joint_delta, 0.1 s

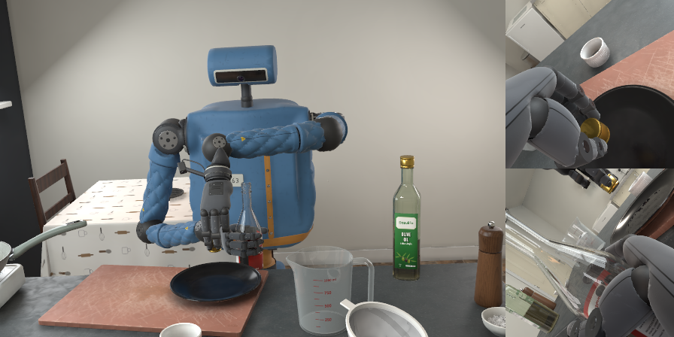R joints 5 21 -43 124 -23 -17 128, 415 35 956, 22 97 7, 97 -23 1, 42, tips 17 10 123, 26 74 124, 6 64 123, -14 68 120. L joints 104 0 -93 68 63 -79 75, 625 -57 1026, 0 1 -100, -100 -5 0, 22, tips 17 -26 123, 25 -65 125, 6 -64 125, -14 -43 56. Torso joints 332. Camera 1842 123 1484, -97 -6 -23, -5 100 -6

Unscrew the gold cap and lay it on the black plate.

R502502498503502495499485t502526498i500486498m500496499r499495499 L452527499500488608377485t504468488i498519493m500517492r500500500
